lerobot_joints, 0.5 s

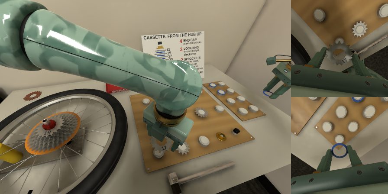R joints 84 85 -57 68 128 -125 -35, 425 -666 123, 2 0 -100, 87 -50 1, 43. L joints 133 -9 -103 102 139 -81 76, 341 -108 122, 1 1 -100, -77 -64 -1, 71. Torso joints 211. Base. Head -14 43. Camera 204 -21 443, 71 -18 -68, -25 -97 0
{"right_j1.pos": 84.1, "right_j2.pos": 84.9, "right_j3.pos": -57.2, "right_j4.pos": 67.7, "right_j5.pos": 127.8, "right_j6.pos": -124.8, "right_j7.pos": -34.7, "right_grip.pos": 39, "left_j1.pos": 133.4, "left_j2.pos": -9.4, "left_j3.pos": -103.0, "left_j4.pos": 102.3, "left_j5.pos": 138.9, "left_j6.pos": -81.3, "left_j7.pos": 76.3, "left_grip.pos": 64, "t1.pos": 211.0, "forward.pos": 0.0, "left.pos": 0.0, "turn_left.pos": 0.0, "pan.pos": -14.2, "tilt.pos": 43.0}

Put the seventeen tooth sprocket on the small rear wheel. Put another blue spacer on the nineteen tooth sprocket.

{"right_j1.pos": 84.5, "right_j2.pos": 84.7, "right_j3.pos": -57.0, "right_j4.pos": 67.8, "right_j5.pos": 128.2, "right_j6.pos": -126.2, "right_j7.pos": -33.6, "right_grip.pos": 30, "left_j1.pos": 133.6, "left_j2.pos": -9.3, "left_j3.pos": -102.8, "left_j4.pos": 102.2, "left_j5.pos": 139.5, "left_j6.pos": -81.6, "left_j7.pos": 76.2, "left_grip.pos": 57, "t1.pos": 210.9, "forward.pos": 0.0, "left.pos": 1.8, "turn_left.pos": 0.0, "pan.pos": -14.2, "tilt.pos": 43.0}
